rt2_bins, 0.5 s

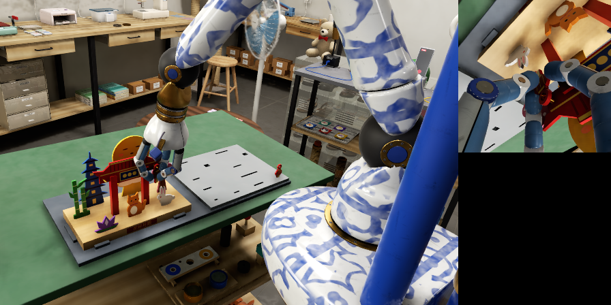R 425 234 895, 18 6 -98, 94 30 19, 13, tips 0 -4 145, 18 9 146, -18 9 146. Base. Camera -202 575 1334, 67 -57 -47, -61 -79 9

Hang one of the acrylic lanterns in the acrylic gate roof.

0 128 128 128 128 128 128 214 128 115 130 134 131 130 123 131 129 128 128 128
